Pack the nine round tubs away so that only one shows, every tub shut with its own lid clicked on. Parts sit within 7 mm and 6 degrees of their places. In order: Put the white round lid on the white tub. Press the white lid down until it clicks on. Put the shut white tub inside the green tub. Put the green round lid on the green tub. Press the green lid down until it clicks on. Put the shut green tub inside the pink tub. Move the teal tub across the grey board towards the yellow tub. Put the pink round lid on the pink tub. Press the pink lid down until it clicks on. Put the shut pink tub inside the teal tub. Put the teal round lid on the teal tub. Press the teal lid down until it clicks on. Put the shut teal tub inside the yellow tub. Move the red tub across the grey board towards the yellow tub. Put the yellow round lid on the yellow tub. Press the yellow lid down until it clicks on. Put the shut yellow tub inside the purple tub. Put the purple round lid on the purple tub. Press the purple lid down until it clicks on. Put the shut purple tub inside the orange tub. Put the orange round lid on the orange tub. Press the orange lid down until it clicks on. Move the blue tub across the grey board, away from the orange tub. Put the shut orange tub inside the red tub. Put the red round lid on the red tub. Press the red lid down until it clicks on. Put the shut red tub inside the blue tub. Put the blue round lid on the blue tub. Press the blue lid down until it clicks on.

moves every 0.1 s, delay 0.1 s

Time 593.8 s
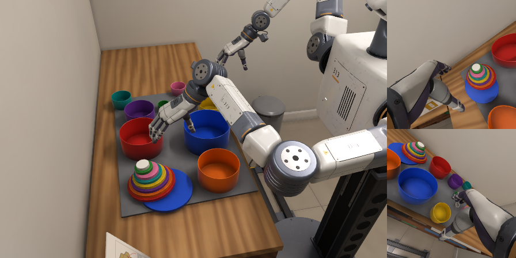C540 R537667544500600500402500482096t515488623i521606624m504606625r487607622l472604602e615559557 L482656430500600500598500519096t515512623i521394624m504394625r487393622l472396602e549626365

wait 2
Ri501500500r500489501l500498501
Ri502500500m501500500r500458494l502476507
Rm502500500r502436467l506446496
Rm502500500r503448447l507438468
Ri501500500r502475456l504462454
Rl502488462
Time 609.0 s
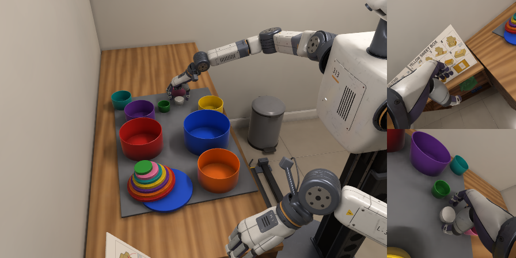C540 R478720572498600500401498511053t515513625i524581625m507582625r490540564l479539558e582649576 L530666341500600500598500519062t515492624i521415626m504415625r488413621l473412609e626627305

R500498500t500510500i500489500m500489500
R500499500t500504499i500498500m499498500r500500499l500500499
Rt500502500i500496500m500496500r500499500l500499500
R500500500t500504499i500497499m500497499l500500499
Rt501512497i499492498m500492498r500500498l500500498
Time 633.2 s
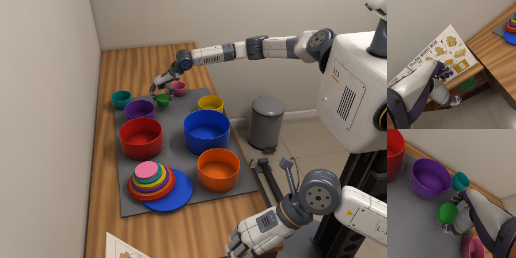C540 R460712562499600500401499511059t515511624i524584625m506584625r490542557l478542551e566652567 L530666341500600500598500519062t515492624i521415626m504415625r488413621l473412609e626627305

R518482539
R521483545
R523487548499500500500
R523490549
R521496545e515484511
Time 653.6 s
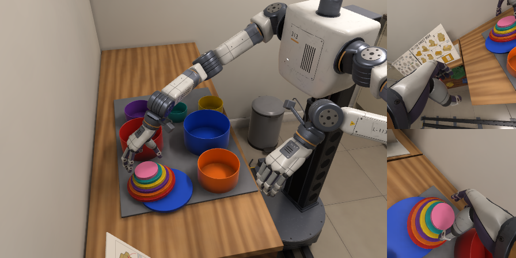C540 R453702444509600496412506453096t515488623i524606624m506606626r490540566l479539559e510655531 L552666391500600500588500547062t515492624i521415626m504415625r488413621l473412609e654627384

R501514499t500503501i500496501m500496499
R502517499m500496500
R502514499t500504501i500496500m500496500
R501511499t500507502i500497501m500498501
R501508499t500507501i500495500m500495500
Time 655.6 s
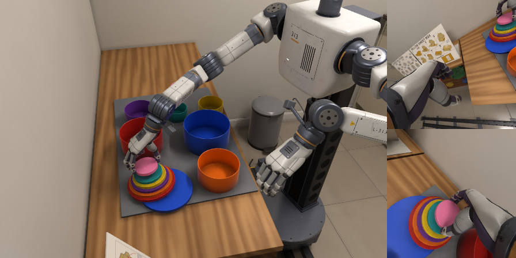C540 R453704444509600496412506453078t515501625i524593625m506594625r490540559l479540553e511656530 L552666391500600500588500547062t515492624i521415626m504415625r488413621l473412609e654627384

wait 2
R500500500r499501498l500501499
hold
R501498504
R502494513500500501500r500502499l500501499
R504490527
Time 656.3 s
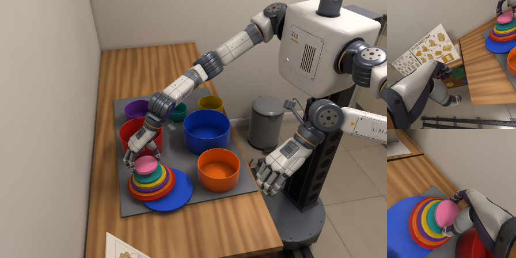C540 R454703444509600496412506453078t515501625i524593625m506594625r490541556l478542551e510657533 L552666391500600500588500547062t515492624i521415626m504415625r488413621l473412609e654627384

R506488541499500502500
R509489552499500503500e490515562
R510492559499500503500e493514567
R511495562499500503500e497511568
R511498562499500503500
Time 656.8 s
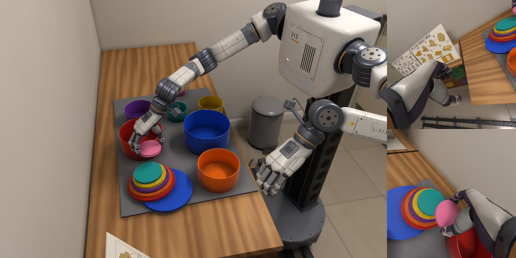C540 R457698466504600494412501453078t515501625i524593625m506594625r490543556l478542551e506664560 L551666391500600500588500547062t515492624i521415626m504415625r488413621l473412609e654627384

R511499562499500503500
R511500563499500503500
R511500563500500503500
R511500563500500503500
R511500562499500503500
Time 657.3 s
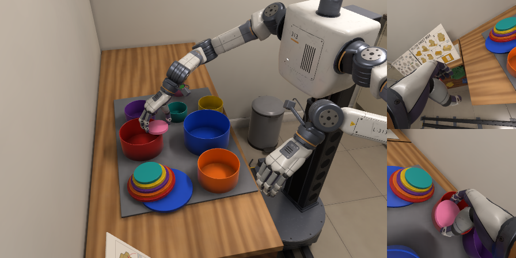C540 R461697495498600493412495453078t515501625i524593625m506594625r490543556l478542551e511665591 L551666391500600500588500547062t515492624i521415626m504415625r488413621l473412609e654627384

R511500562499500503500e522481565
R511502562499500503500e524474563
R511503563500500503500
R511506562499500503500
R511507562499500503500
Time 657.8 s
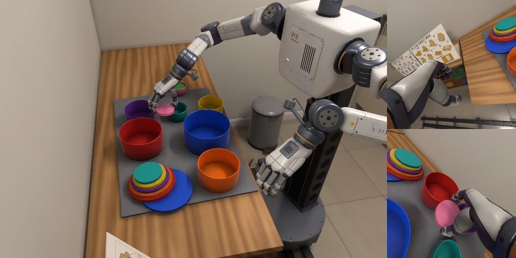C540 R466698525492599491412489453078t515501625i524593625m506594625r490543556l478542551e523653621 L551666391500600500588500547062t515492624i521415626m504415625r488413621l473412609e654627384

R511507562499500503500
R511507562499500504500
R510507562499500504500
R510507562499500503500t500523500
R511507561500500503500
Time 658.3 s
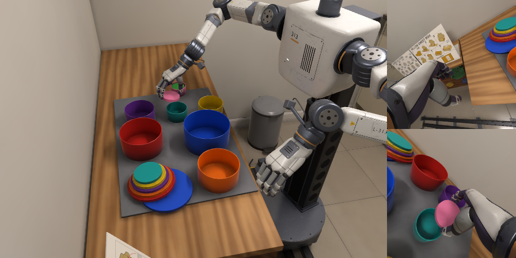C540 R471702554486598489413482454078t515501625i524593625m506594625r490543556l478542551e537624639 L552666391500600500588500547062t515492624i521415626m504415625r488413621l473412609e654627384

R511507561500500503500
R511507561499500503500
R510506559499500503500
R510507555499501503500
R510509548
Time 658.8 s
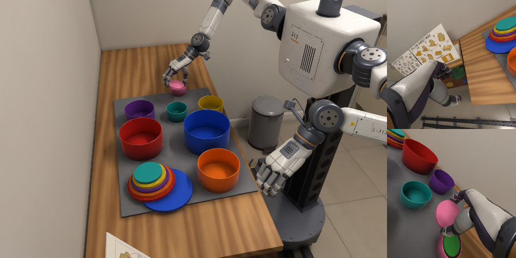C540 R475704582480597488414477454078t515501625i524593625m506594625r490543556l478542551e549608644 L552666391500600500588500547062t515492624i521415626m504415625r488413621l473412609e654627384

R508511539499500502500
R505512528
R503511518500500501500
R502507508
hold
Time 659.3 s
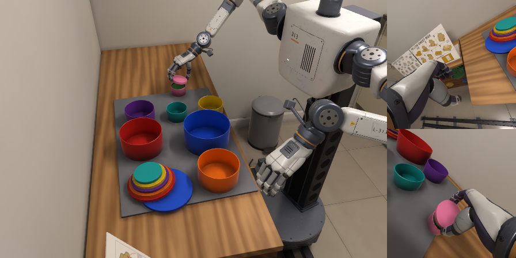C540 R478709597478597487415474454078t515501625i524593625m506594625r490543556l478542551e559614648 L552666391500600500588500547062t515492624i521415626m504415625r488413621l473412609e654627384

hold
hold
R500505501500500501500
R501511501
R501513501499500501500
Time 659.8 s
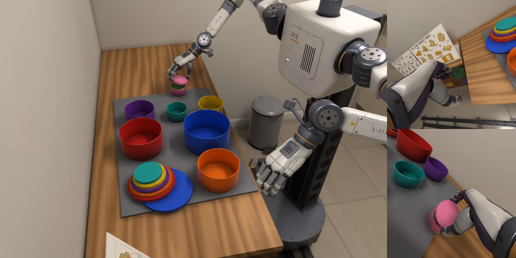C540 R478710597477597488415474455078t515501625i524593625m506594625r490543556l478542551e560616648 L552666391500600500588500547062t515492624i521415626m504415625r488413621l473412609e654627384

R500511500
R499508500
R498505499
R498502498
R497501498
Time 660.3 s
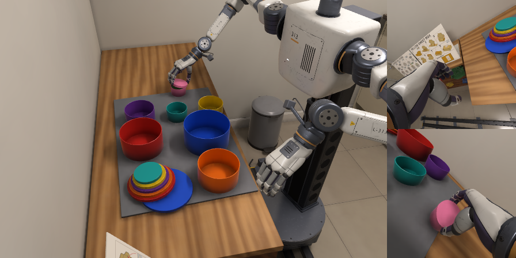C540 R477715597477596487415473455078t515501625i524593625m506594625r490543556l478542551e559620648 L552666391500600500588500547062t515492624i521415626m504415625r488413621l473412609e654627384

R496501499502500497500
R495501499504500494500
R495503498505500492500
R496503497504500492500
R497503498504500492500
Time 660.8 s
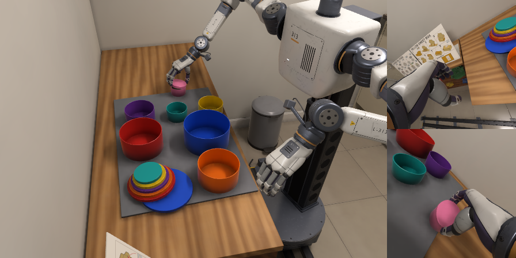C540 R476715597484598491413482454078t515501625i524593625m506594625r490543556l478542551e550613645 L552666391500600500588500547062t515492624i521415626m504415625r488413621l473412609e654627384

R497502499504500493500
R498503499504500493500
R498503499504500493500
R498503498503500493500t501515501i499492501m500492500e482490489
R499504498t500504500i500498500m500498500
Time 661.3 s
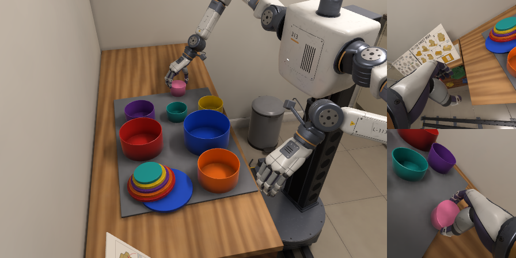C540 R475717596496600498412495453078t515501625i524593625m506594625r490543556l478542551e540607639 L552666391500600500588500547062t515492624i521415626m504415625r488413621l473412609e654627384

R499504499t500498500i500502500m500502500
Rt500497500i500504500m500504500
Rt500494500i500508500m500507500r500499501l500499501
R500499500501500499500t500492499i500508500m500508500r500498504l501498503
R500498500t500494499l501498506
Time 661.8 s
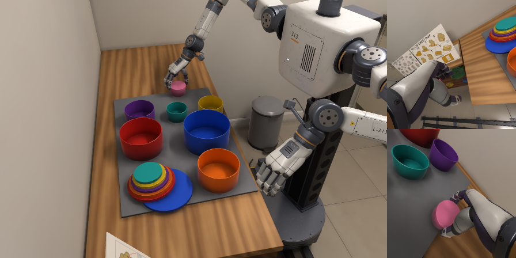C540 R475718596498600498412498453090t514495625i524600625m506599625r490542556l478542551e539607639 L552666391500600500588500547062t515492624i521415626m504415625r488413621l473412609e654627384

R500493500r500499507l500499503
R500490500t500510500i500490500m500491500r500499507l501499506
R500490501t500514500i500489500m500488500
R500495500t500513500i500490499m500488500
R500498500t500501500i500501500m500499500l500500501
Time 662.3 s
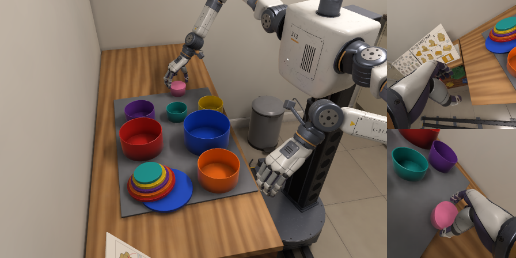C540 R475715596499600499412499453077t515502624i524593625m506594625r490540566l479539559e539603638 L552666391500600500588500547062t515492624i521415626m504415625r488413621l473412609e654627384

Rt501509501i500495501m500494500r500500499l500500499
Rt500503500i500499500m500499500r500500501l500499500
Rt501512500i499493500m500495500r500500499l500500499
R500501500t501517498i499492500m500493499r500500497l500500498
R500502500t500498500i500500499m500499500r500500499l501500499
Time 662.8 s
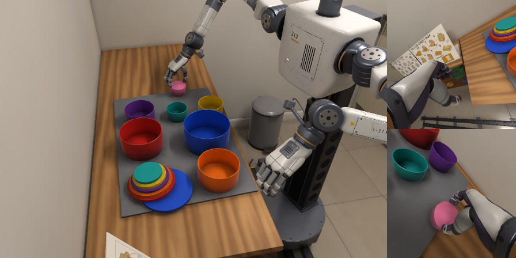C540 R475714596499600499412499453062t515511625i523588626m506588625r490540566l479539559e539603638 L552666391500600500588500547062t515492624i521415626m504415625r488413621l473412609e654627384

R500503500i501500500m501500500r500500501l500500501
R500505500m500502501
R500508500
R500511500t500498500
R501516501t500498500m500501500
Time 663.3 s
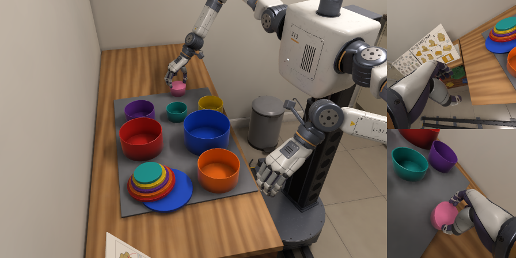C540 R475716596499600499412499453063t515508624i524587626m506586625r490540566l478539559e538605638 L552666391500600500588500547062t515492624i521415626m504415625r488413621l473412609e654627384

R501519501m500502500
R501521502t501499500
R501522503m500503501
hold
R501520503t503500501i499500500m501504502
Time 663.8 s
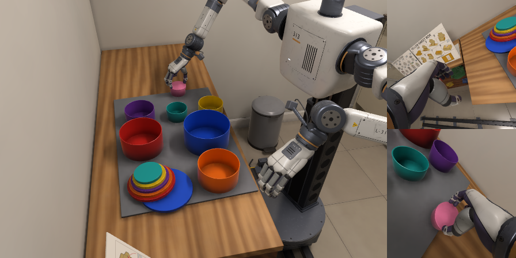C540 R475716595499600501412499453064t513506624i524586626m506585624r490540566l478539559e537605638 L553666390500600500588500547062t515492624i521415626m504415625r488413621l473412609e654627384

R501514503
R500508503t504499501
R500502502i500500499m501504502
R499498501t503489501i500508500m500512502
R500496501t503480499i500514500m500522500
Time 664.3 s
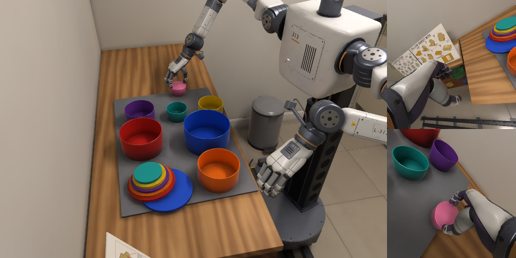C540 R475716596499600500412500453065t516507625i523587625m507588625r490540566l478539559e539604638 L552666391500600500588500547062t515492624i521415626m504415625r488413621l473412609e654627384

R499495500t501480497m499522499
Rt499492499i500507500m499507499
Rt498500500m499497500
Rm500494500
R500500500t499503501m500496500
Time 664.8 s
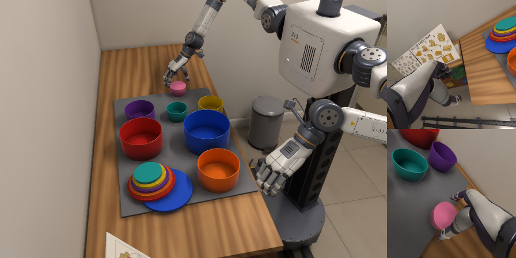C540 R475714596499600499412499453096t516490624i524602626m506605625r490540566l478539559e539603638 L552666391500600500588500547062t515492624i521415626m504415625r488413621l473412609e654627384

hold
hold
hold
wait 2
Re504504503
hold
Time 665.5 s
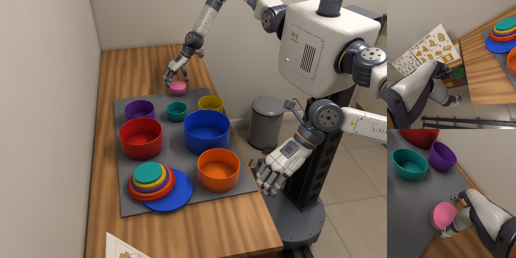C540 R475714596499600499412499453095t515492624i524602626m506602625r490540566l478539559e539603638 L551666391500600500588500547062t515492624i521415626m504415625r488413621l473412609e654627384

Re506507505
hold
Re506508505
hold
Re508509506
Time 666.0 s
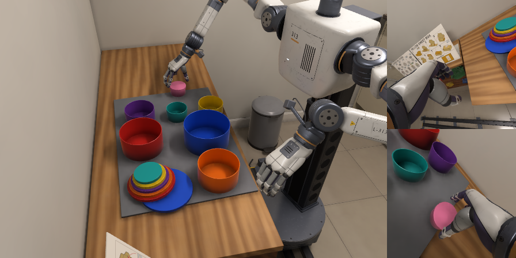C540 R475714596499600499412499453095t515492624i524602626m506602625r490540566l478539559e541605640 L552666391500600500588500547062t515492624i521415626m504415625r488413621l473412609e654627384

Re507509505
R500500500e510511507
Re509510506
Re509511506
hold
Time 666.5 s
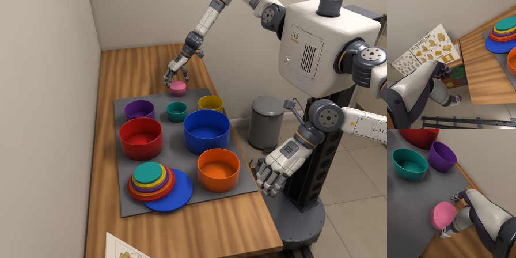C540 R475714596499600499412499453095t515492624i524602626m506602625r490540566l478539559e546610643 L552666391500600500588500547062t515492624i521415626m504415625r488413621l473412609e654627384

hold
hold
R500501500
R500504500
R500508500t500502500i500498500m500498500
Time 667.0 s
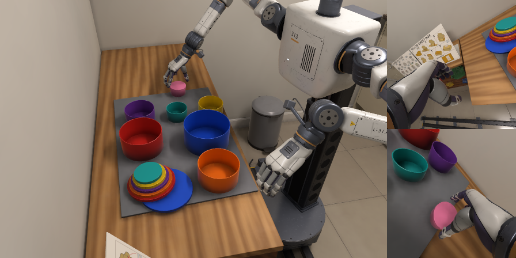C540 R475715596499600499412499453095t515492624i524602626m506602625r490540566l478539559e546611643 L552666391500600500588500547062t515492624i521415626m504415625r488413621l473412609e654627384

R500510500t500505501i500499500m500497500
R500509500t500504500i500499500m500496500
R500506500t500504500i500497500m500495500
R501504500m500495500
R500502500t500503500i500497500m500495500
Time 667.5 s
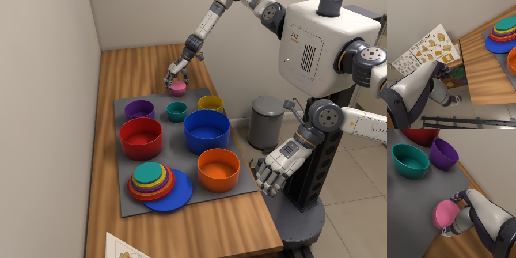C540 R475718596499600499412499453084t515498625i523597626m506596625r490540566l478539559e545614643 L551666391500600500588500547062t515492624i521415626m504415625r488413621l473412609e654627384

Rt500503499i500497499m500495500
Rt500503499m501500500
Rt499498500i500497500m500501500
Rt500506501i500499500m500497500
R500498500t500516501i500494501m500492500r500501498l501500498
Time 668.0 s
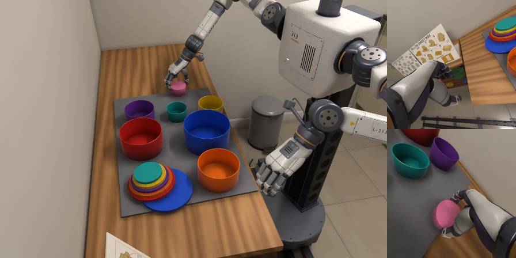C540 R475719596499600499412499453082t515498624i523595625m506595625r490540566l478539559e545614643 L551666391500600500588500547062t515492624i521415626m504415625r488413621l473412609e654627384

R500495500t501525500i500490501m500488499r500500497
R500491500t500525499i499488501m500487499l501501497
R500487500t500525499i499487501m500486499r500500497
R501485499r500500497l501500498e507493502
R500485499r500500497l500500498
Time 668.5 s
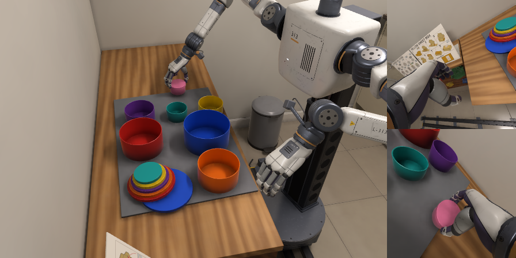C540 R475714596499600500412499453077t515502624i524594625m506594625r490540562l479540556e547611643 L551666391500600500588500547062t515492624i521415626m504415625r488413621l473412609e654627384

R500488500r500500497l500500498
R500492501
Rt501524499r500501497l500501498
hold
hold
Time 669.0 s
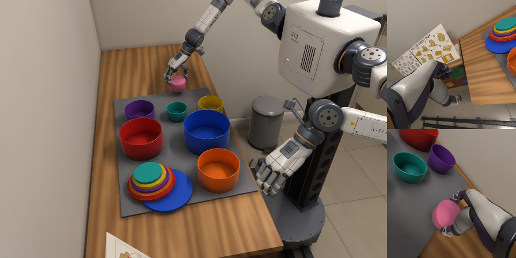C540 R475711596499600499412499453077t515502624i524594626m506594625r490541558l479541553e548610644 L551666391500600500588500547062t515492624i521415626m504415625r488413621l473412609e654627384

R500495493r499501499l500501498
R500490485
R500484473
R500482464r500501499
R501481454
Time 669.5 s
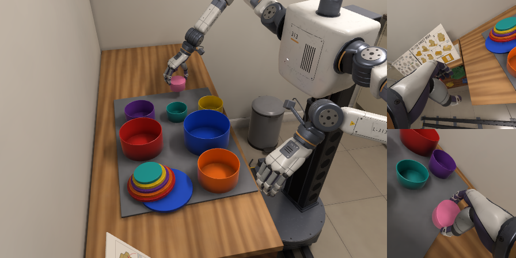C540 R475706588499600499412499453077t515502624i524594626m506594625r490542557l478542551e548611644 L552666391500600500588500547062t515492624i521415626m504415625r488413621l473412609e654627384

R501482448
R501484445
R501487445
R501492445499500500500
R500496448
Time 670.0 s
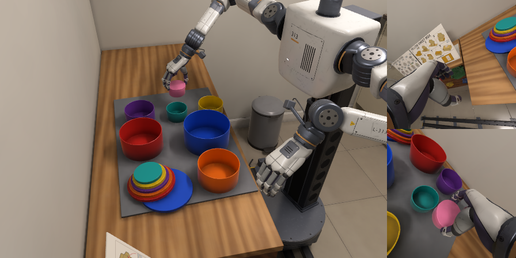C540 R476699563499600499412499453077t515502624i524594626m506594625r490542556l478542551e539621640 L552666391500600500588500547062t515492624i521415626m504415625r488413621l473412609e654627384

R500501455
R501504463
R501506474500500501500
R501507482
R501505491
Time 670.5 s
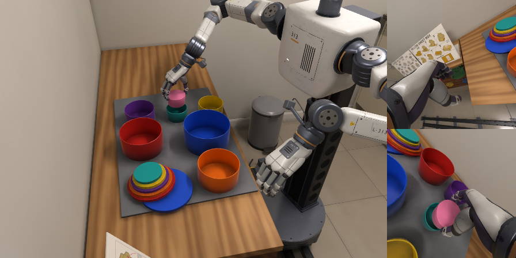C540 R476701546498600499412498453077t515502624i524594626m506594625r490542556l478542551e529632633 L551666391500600500588500547062t515492624i521415626m504415625r488413621l473412609e654627384

hold
hold
hold
R500505500
R499511500499500500500
R500518500
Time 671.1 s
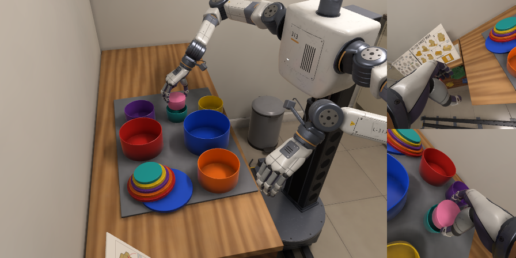C540 R476703545498600498412498453077t515502624i524594626m506594625r490542556l478542551e529634633 L552666391500600500588500547062t515492624i521415626m504415625r488413621l473412609e654627384

R500521501
R500521501
R500519500t501518500i499491501m500489500
R500515500t500506500i500497500m500496500
R500511500t500499500i500501500m500501500
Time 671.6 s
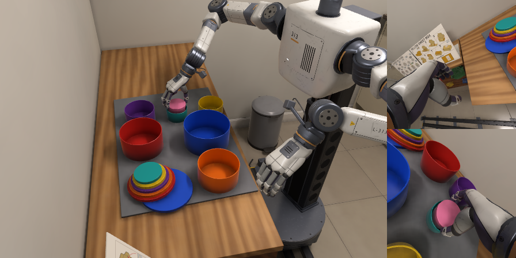C540 R476713545499600498412498453078t515501624i524594626m506594625r490542556l478542551e528637631 L551666391500600500588500547062t515492624i521415626m504415625r488413621l473412609e654627384

Rt500497500i500503500m500503500
Rt500496500i500505500m500505500
Rt500490499i500507500m500510500r500500503l500499504
Rt500492499i500504500m500507500r500499504l500499503
Rt500495500i500503500m500503500r500500505l501498506
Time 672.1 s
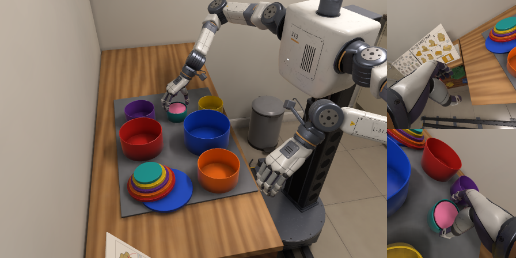C540 R476714545498600498412498453096t515491623i524602625m506604625r490542559l478541553e528638631 L552666391500600500588500547062t515492624i521415626m504415625r488413621l473412609e654627384

Rr500500504l500499503
Rr500500504l500500503
R500496500r500500502l500500502
R500490500r500500502
R500488500
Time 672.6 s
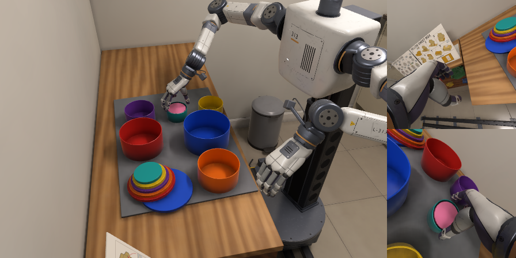C540 R476713545498600498412498453096t515490624i524603625m506603625r490542564l478540558e528637631 L551666391500600500588500547062t515492624i521415626m504415625r488413621l473412609e654627384

R500492500r500499501l501500501
Rr500499501
hold
Rr500499501l500499501
hold
Lt500503500i500497500m500505499r500502500
Lt500509501i498490501m500521490r500516496l501508501
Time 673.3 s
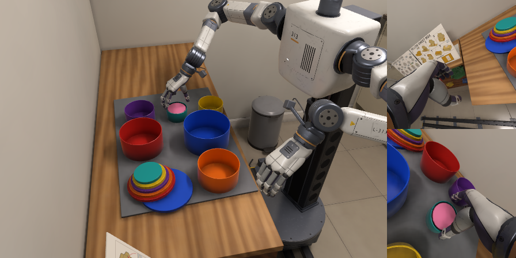C540 R476710545498600498412498453096t515490624i524603625m506603625r490540566l478539560e528636632 L552666391500600500588500547062t515492624i521414626m504416625r488414621l473412609e654627384

Lt500515500i496484500m501535472r501536481l503529496
Lt500517499i495484498m502534457r502543457l507548474
Lt500512498m503520465r502528453l505540455
Lr501510466l503519458
Lm500502493l500501478
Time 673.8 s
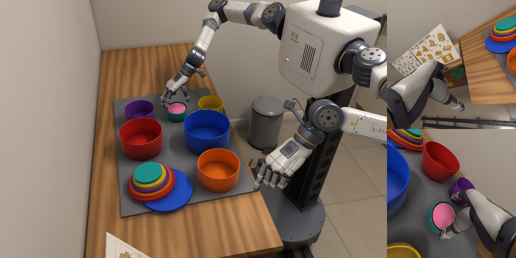C540 R476711545498600498412498453096t515490624i524603625m506603625r490540566l478539560e528636632 L552666391500600500588500547071t515512623i516395624m506456580r490460572l479463569e654627384

Lm500500494r500500495l499497492
Ll500499497
Ri498501500m500493500
Rt500499500i496501499m498474494 Ll501500499
Rt500498500i493502499m499451475 Ll501500499
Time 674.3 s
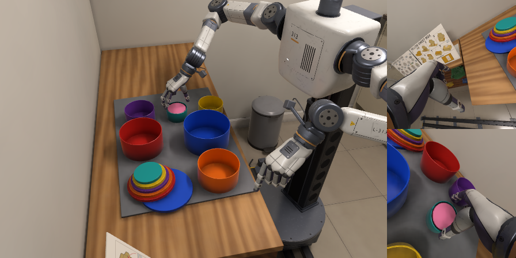C540 R476711545498600498412498453093t515490624i522603625m506594625r490540566l478539560e528636632 L552666391500600500588500547072t515512623i516395624m506456574r490460567l478461561e654627384

Ri493503498m500450455
Rm501469460 Ll500500499
Rt500499500m500490478
Rt500499500m501498491
Rm500499494
